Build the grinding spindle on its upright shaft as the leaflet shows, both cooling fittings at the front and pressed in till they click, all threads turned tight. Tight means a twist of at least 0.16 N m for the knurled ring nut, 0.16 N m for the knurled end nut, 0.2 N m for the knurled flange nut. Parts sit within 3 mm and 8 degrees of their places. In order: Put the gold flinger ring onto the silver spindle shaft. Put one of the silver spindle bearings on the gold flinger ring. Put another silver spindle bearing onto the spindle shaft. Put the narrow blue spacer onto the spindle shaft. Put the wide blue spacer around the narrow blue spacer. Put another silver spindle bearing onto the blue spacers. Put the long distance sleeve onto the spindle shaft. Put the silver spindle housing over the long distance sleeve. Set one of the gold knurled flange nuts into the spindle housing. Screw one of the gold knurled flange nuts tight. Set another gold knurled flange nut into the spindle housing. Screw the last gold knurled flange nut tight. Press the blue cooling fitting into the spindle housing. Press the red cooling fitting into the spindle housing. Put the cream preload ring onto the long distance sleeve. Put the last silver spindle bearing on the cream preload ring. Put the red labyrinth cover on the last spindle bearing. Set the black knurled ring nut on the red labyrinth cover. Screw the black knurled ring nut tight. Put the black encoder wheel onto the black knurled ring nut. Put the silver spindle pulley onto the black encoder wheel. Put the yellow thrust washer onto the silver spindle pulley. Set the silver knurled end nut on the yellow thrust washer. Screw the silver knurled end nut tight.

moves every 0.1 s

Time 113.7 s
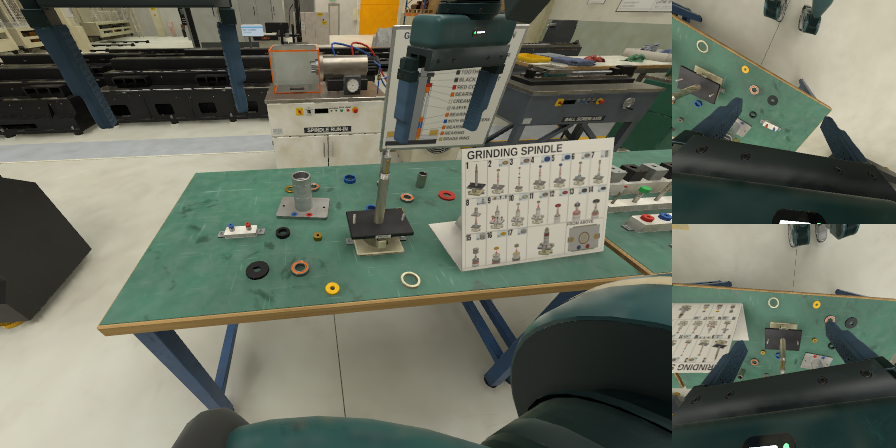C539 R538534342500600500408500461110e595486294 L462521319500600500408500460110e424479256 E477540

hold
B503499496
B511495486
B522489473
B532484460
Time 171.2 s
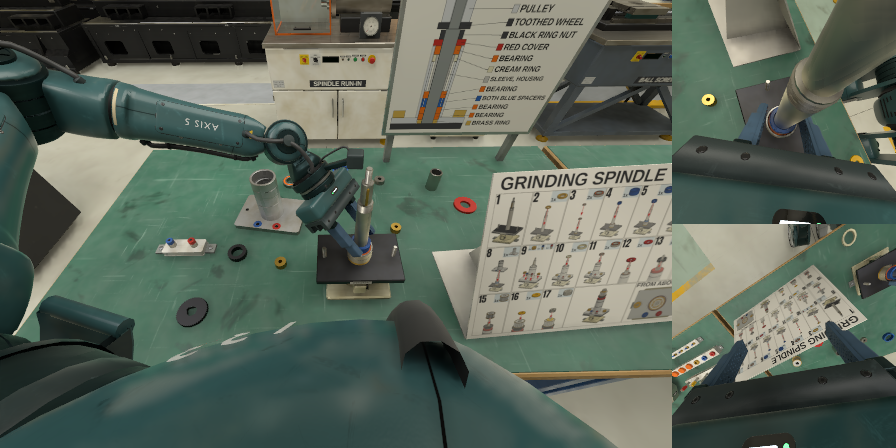C549 R600531298500600500404500527110e614483225 L515597320559573467452499412045e414530322 E515550

L484478518500498501500
L487477532500493502500
L495482543501488502520
L499486550501486502500e506489502
L500489551501486503500
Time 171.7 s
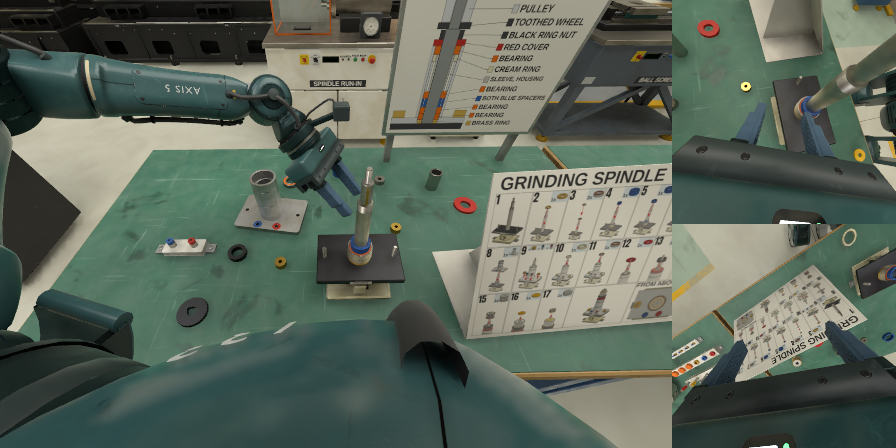C549 R600531298500600500404500527110e614483225 L510587339561575477466499406054e411526320 E515550

L502493551501485502500
L503498552500484500500
L504504552500484499500
L505509552500485499500
L505514550501485498500
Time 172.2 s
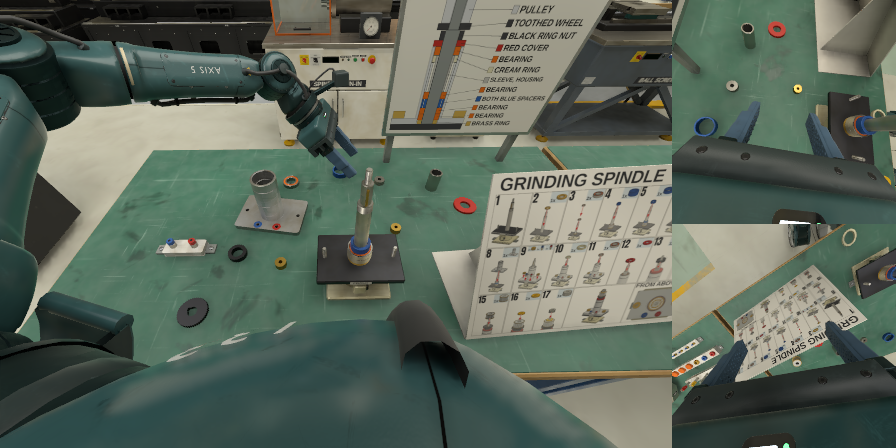C549 R600531298500600500404500527110e614483225 L512587368565576495494498400065e420528325 E515550

L503519548501484497500e518515508
L499523547501485496500e517519507
L496526545501486496500e517522506
L493529543501487496500e517526504
L491532540502487495500e516530503
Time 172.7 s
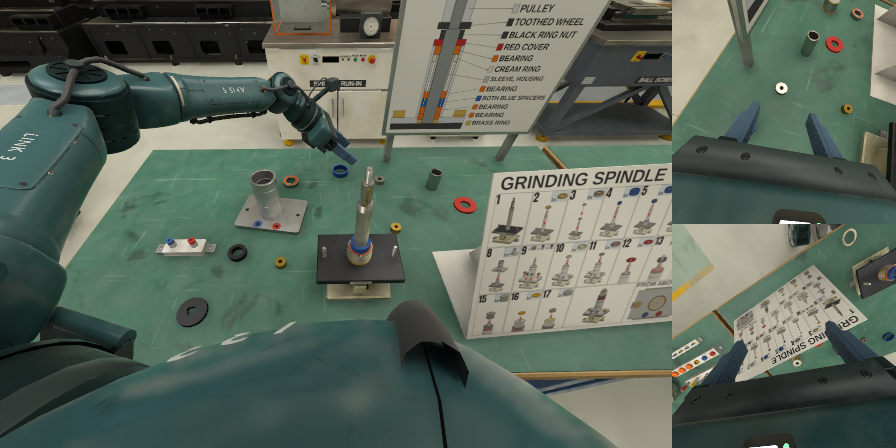C549 R600531298500600500404500527110e614483225 L511599393568572514521498402065e430539328 E515550

L491534535502489496500e519530501
L492534530502490497500
L495528520501493498500
L497520509501497499500
L499513503
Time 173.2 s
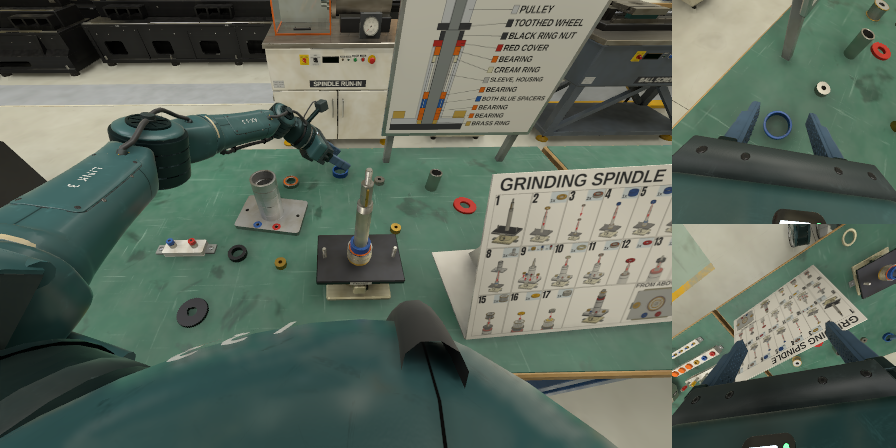C549 R600531298500600500404500527110e614483225 L507615407569568525535499406065e440553328 E515550

L500507502501499500500
hold
L500501500500500500500
hold
hold
hold
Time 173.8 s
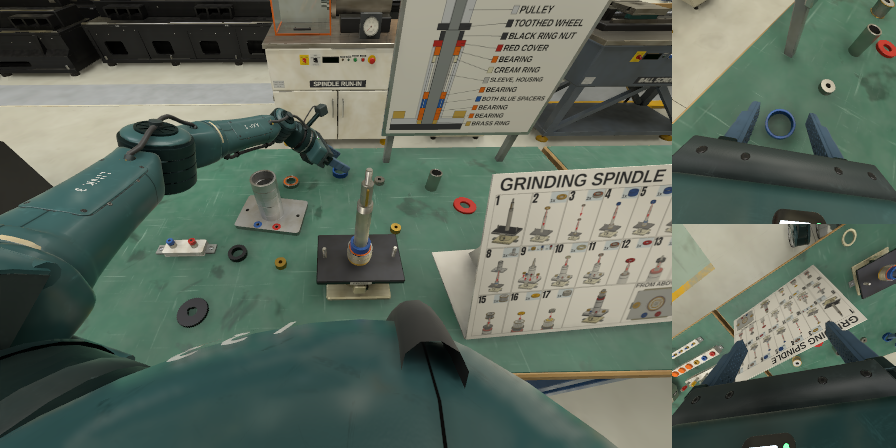C549 R600531298500600500404500527110e614483225 L507617407569567526536499407065e441554328 E515550

L500507500
L499515500
L499516500
L499512500500499500500
L500507499
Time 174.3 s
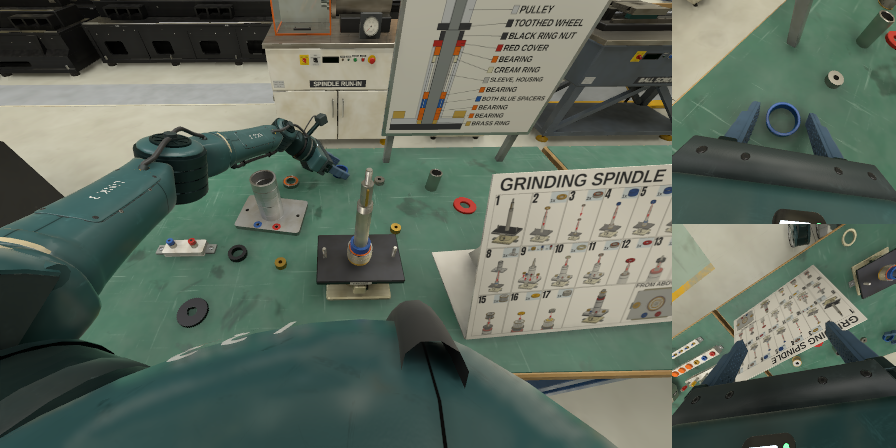C549 R600531298500600500404500527110e614483225 L507623407569568526536499407065e444558327 E515550

hold
hold
L500500500500500500477
hold
hold
hold
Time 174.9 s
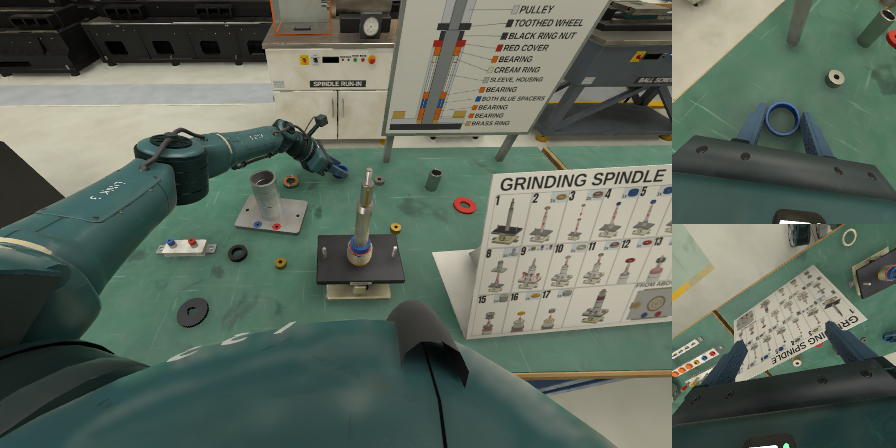C549 R600531298500600500404500527110e614483225 L507623407569567526536499407046e444559327 E515550

hold
hold
L500500500500500500493
L500500500500500500504
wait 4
L500482501
L500463500
L500453494500503500500
L501451486500506500500
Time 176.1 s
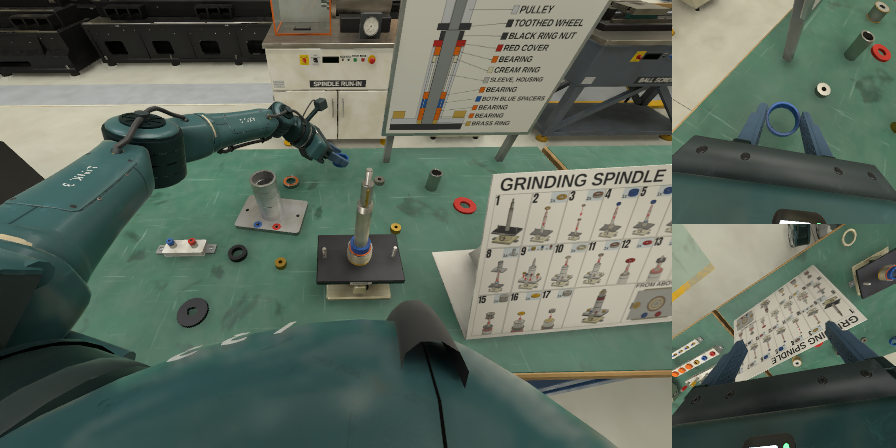C549 R600531298500600500404500527110e614483225 L507613407569567526536499407046e436550328 E515550

L502451479500509500500
L503454473500512500500
L503457468500514500500e479473496
L503461462499516500500e481476494
L504466457499517500500e482480493
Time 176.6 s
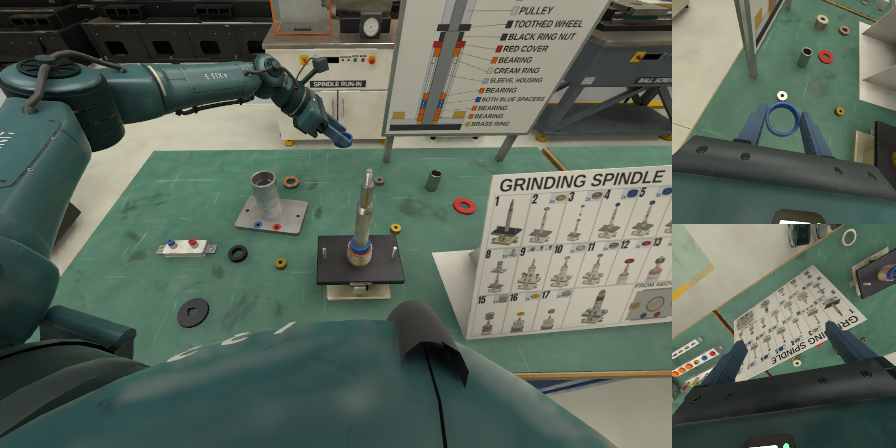C549 R600532298500600500404500527110e614483225 L508586390573568510513500401046e423535327 E515550

L504470454499518499500
L504472452500519499500
L503474451500519500500
L503475451499519500500
L503475451499519500500
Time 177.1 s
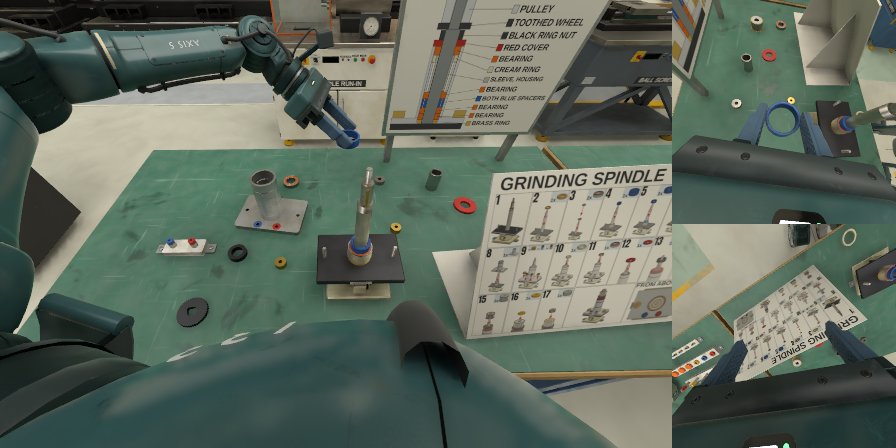C549 R600531298500600500404500527110e614483225 L510571367573567487483499401046e415527323 E515550

L503475450500519500500e494487495
L503473451500518499500
L502473451499517499500
L502472452499516500500
L502474454500514500500
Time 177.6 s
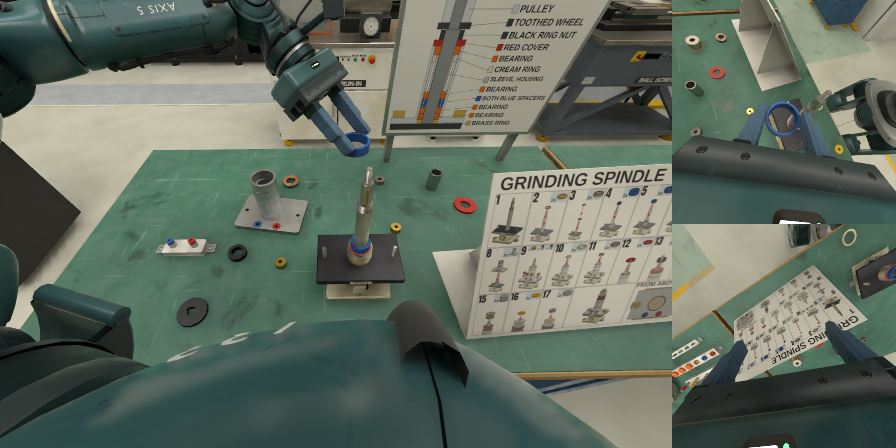C549 R600531298500600500404500527110e614483225 L511556337564567462450499414046e412521320 E515550

L504477457500512500500
L506486467499509500500e502491499
L507495479499506500500
L505499489
L503499494500501499500
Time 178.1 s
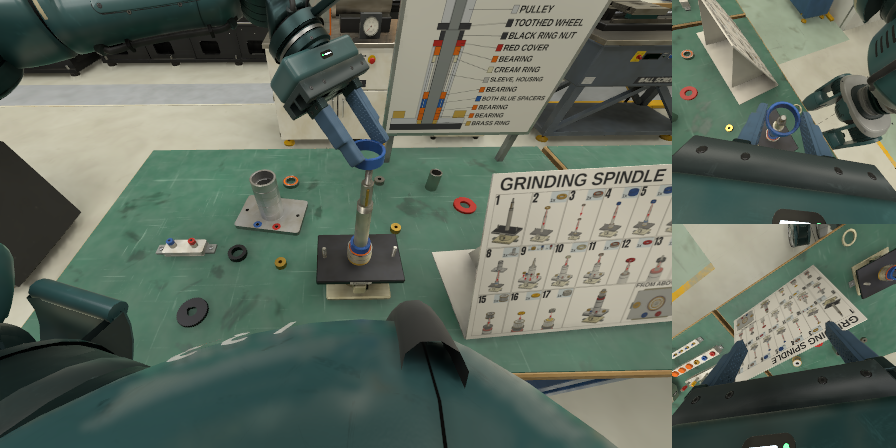C549 R600531298500600500404500527110e614483225 L513549322557567453438498422046e412518319 E515550

hold
hold
hold
hold
hold
L501511499500500500490
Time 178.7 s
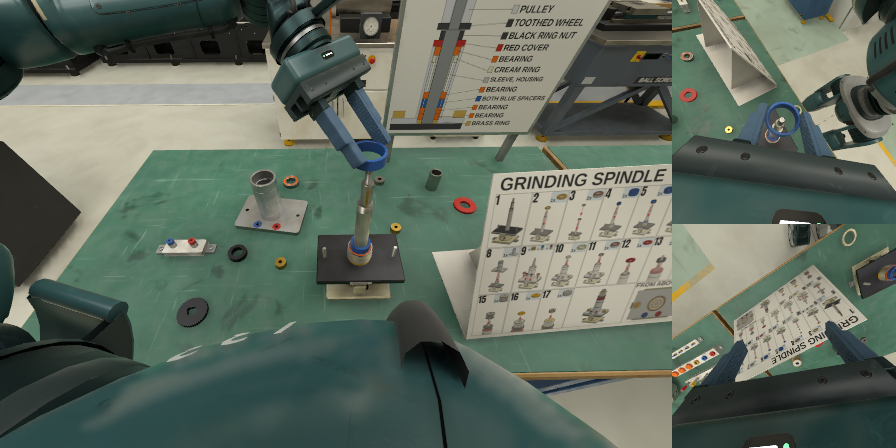C549 R600531298500600500404500527110e614483225 L514550321558567453438499422046e412518319 E515550

L502524497
L501535498
L500543500
L500547500e500517503
L500548500e501516503
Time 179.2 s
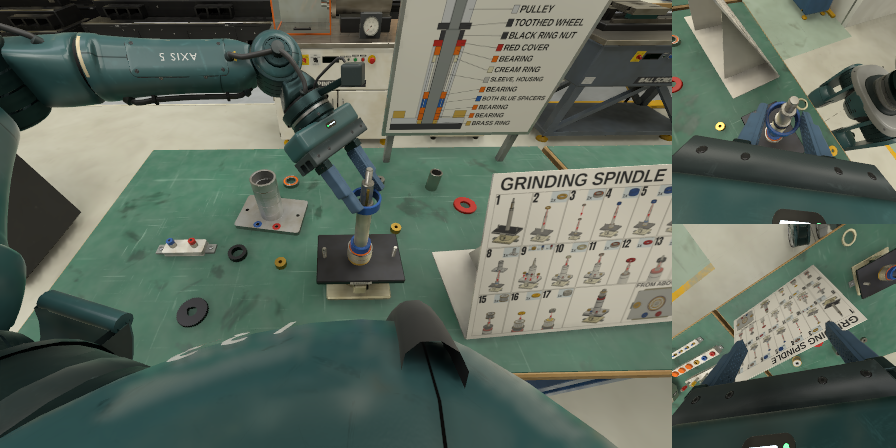C549 R600531298500600500404500527110e614483225 L514571320558567453437499422046e412526321 E515550

L500547500
L500545500
L500537500
L500527500
L500518499500500501500
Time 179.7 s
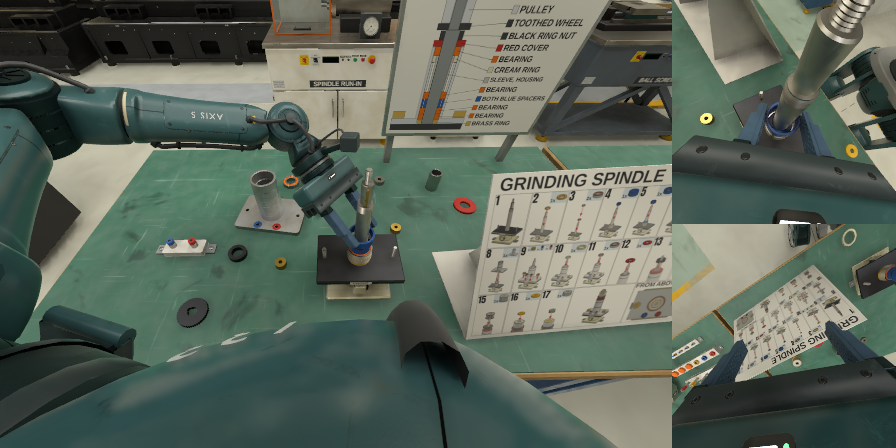C549 R600531298500600500404500527110e614483225 L514592320558567453437499422046e414536322 E515550

L500512500
L500511500
L499512500
L499507500
L500502500
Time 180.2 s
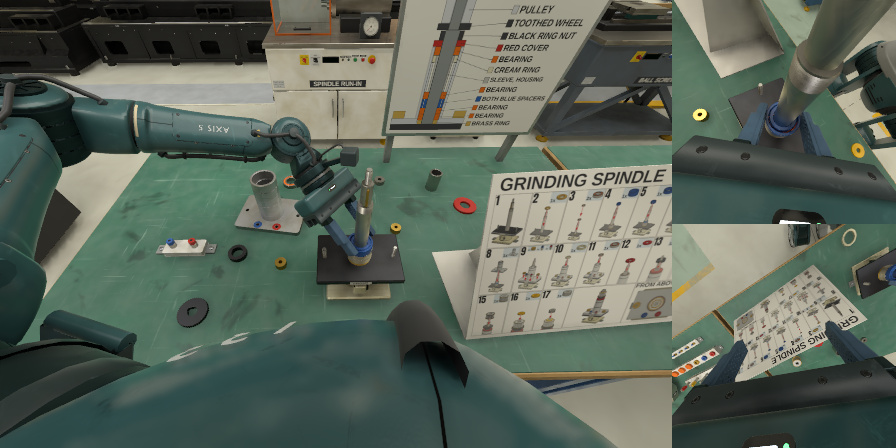C549 R600531298500600500404500527110e614483225 L514597320557567453437498422046e414539323 E515550

hold
hold
L500500500500500500510
L500500500500500500509
hold
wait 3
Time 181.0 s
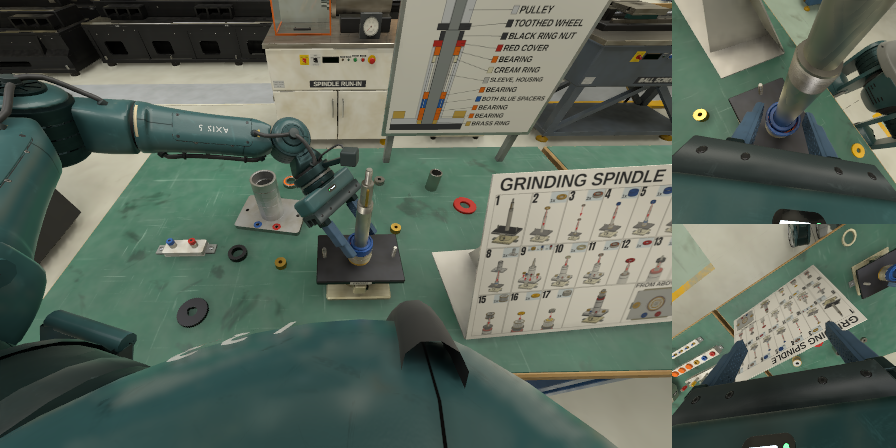C549 R600531298500600500404500527110e614483225 L514597320557567453437499422055e414539323 E515550

L490490512500499500500e493493497
L480482525500497500500e485491493
L476484537500493499500e485494491
L477491547499489499510
L478495552499486500500
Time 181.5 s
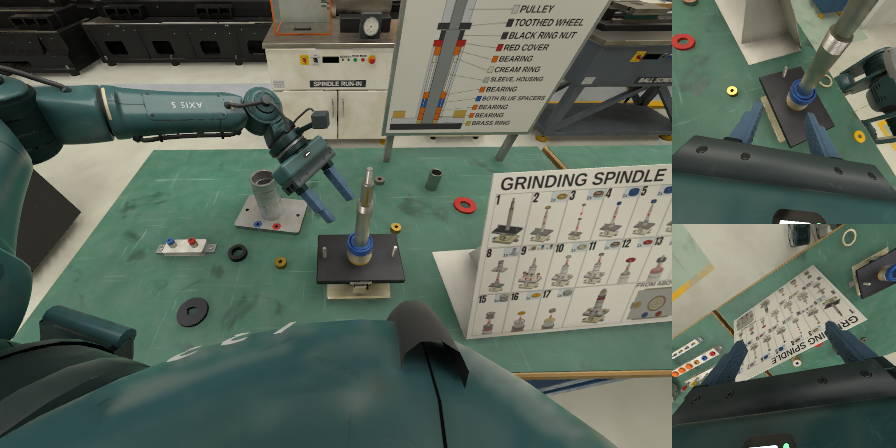C549 R600531298500600500404500527110e614483225 L504590339564566460448498414063e408536320 E515550

L478498552500486500500
L478499552500485500500
L478500553500484499500
L478502553500484499500e503501502
L477504553500484500500
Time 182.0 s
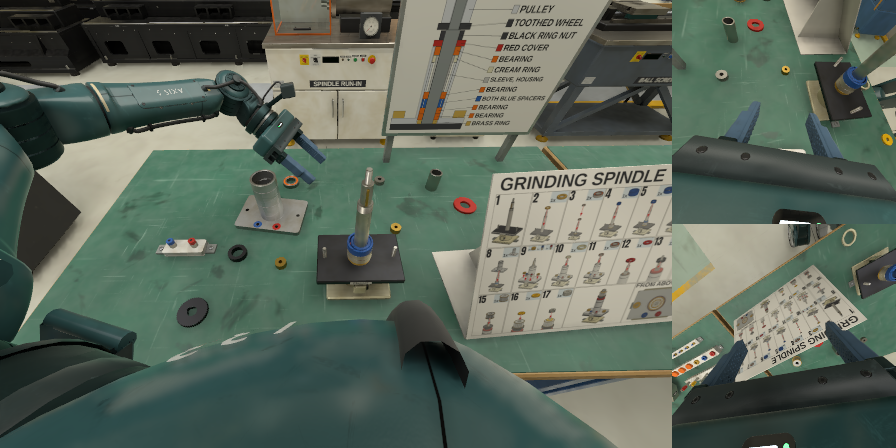C549 R600531298500600500404500527110e614483225 L491591368573565480475498403065e408538319 E515550

L477507552500482500500
L476513550500481500500
L474522544501481501500
L472531537501482501500
L474539527500484501500
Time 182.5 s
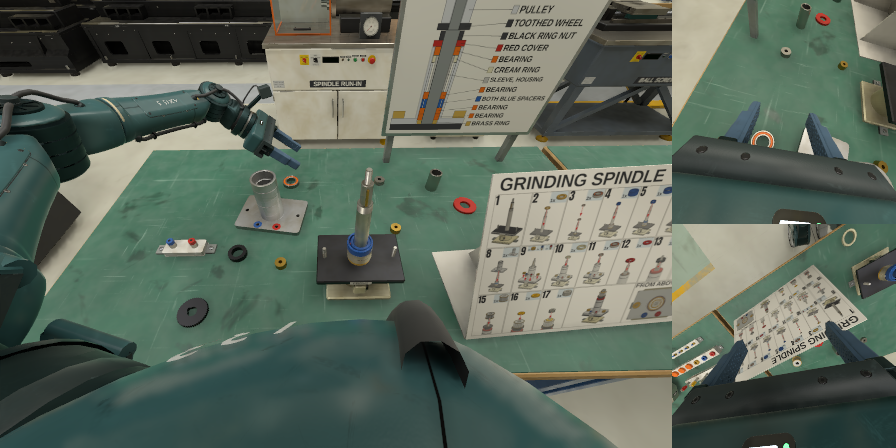C549 R600531298500600500404500527110e614483225 L478600390575566503506499400065e411544321 E515550

L478543518500488502500
L486535509500492501500
L494524504501496501500
L498514501
L499507501
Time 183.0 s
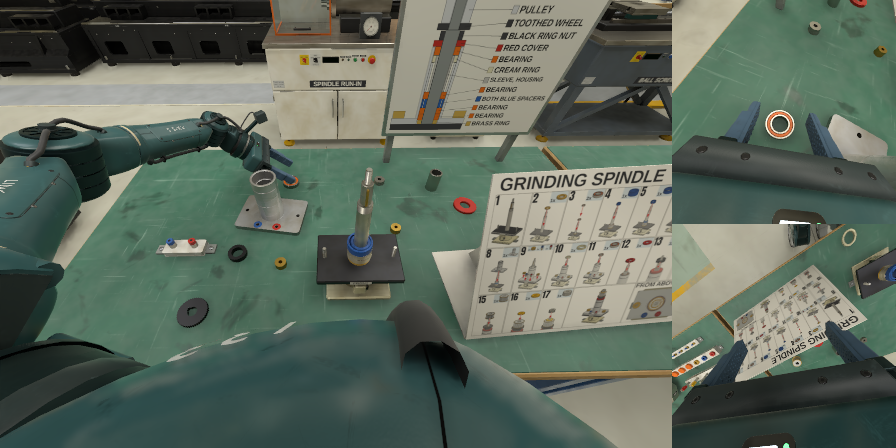C549 R600531298500600500404500527110e614483225 L472616395573567513519499402065e413552321 E515550

hold
L500501500
hold
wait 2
L500507500499499500500
L500515500
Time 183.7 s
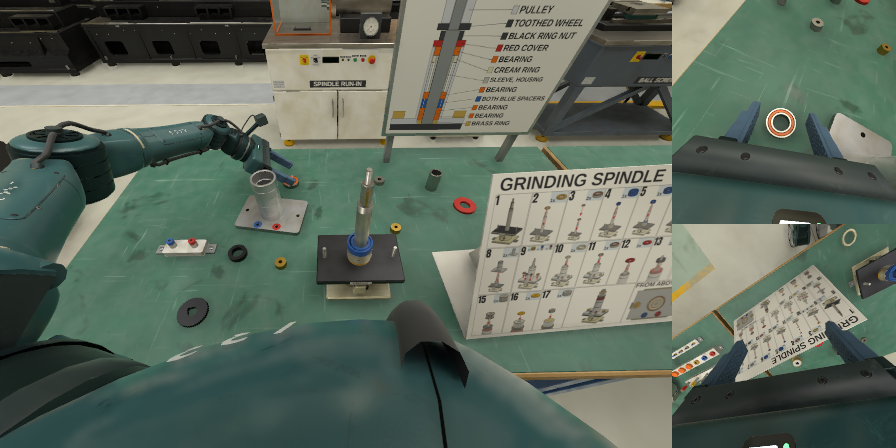C549 R600531298500600500404500527110e614483225 L472619396572568513519498402065e414553321 E515550

L500516499
L500512499500500499500
L501506500
L500503500
hold
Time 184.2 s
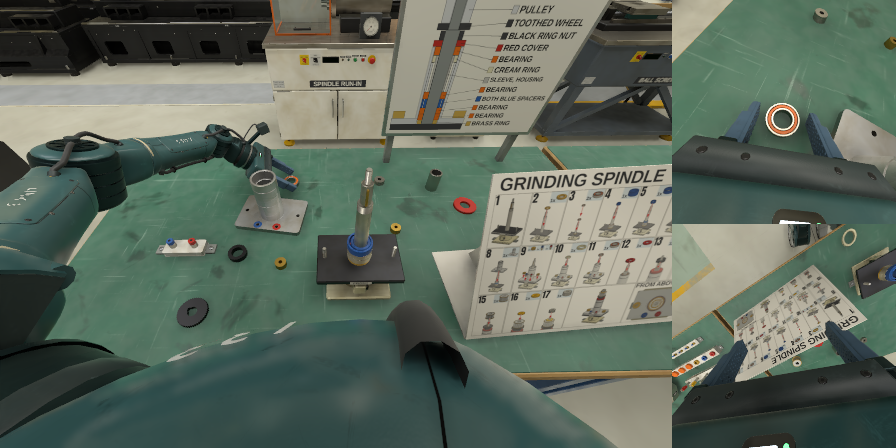C549 R600531298500600500404500527110e614483225 L472623395573567513519498402065e416557321 E515550

L500500500500500500477
hold
hold
hold
L500500500500500500492
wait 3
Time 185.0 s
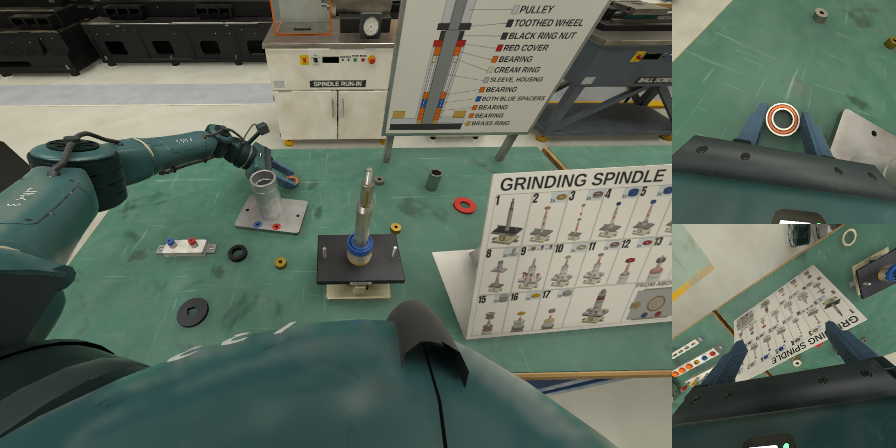C549 R600531298500600500404500527110e614483225 L472623395573567513519498402046e416557321 E515550

L500481500e491485499
L500462500e484473498
L499451494
L501450486500501500500
L502450480500502500500
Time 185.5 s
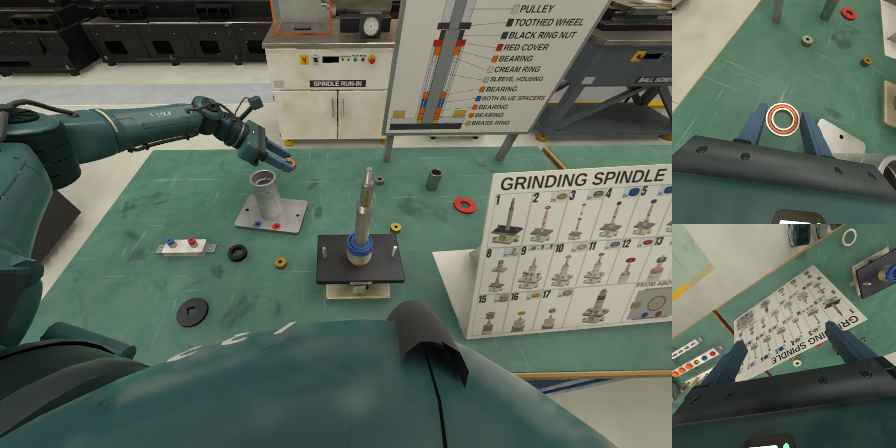C549 R600531298500600500404500527110e614483225 L472604393573567514520499402046e407544318 E515550

L504454473500503500500
L509458468500504500500
L513461463500504500500
L515465460499505500504
L517468458499505500500e485484484
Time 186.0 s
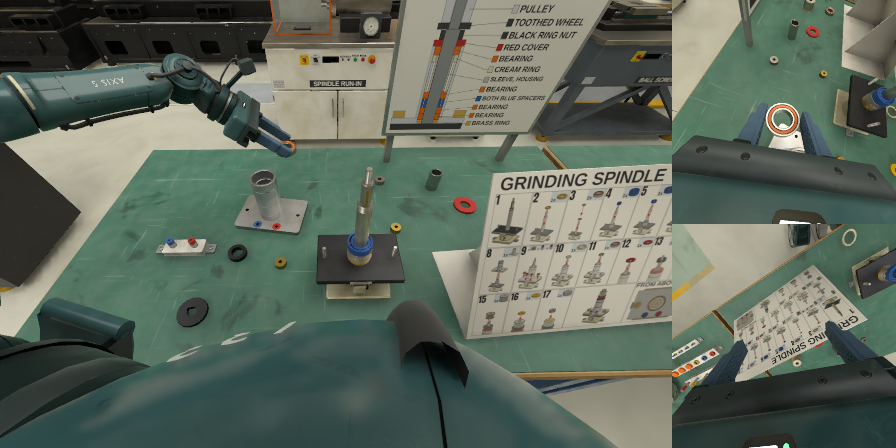C549 R600531298500600500404500527110e614483225 L476583377573567510514499401046e394533309 E515550

L519470458500505499500
L520471458500506499500
L522472458499506500500
L523473458499506500500
L526473458500507500500
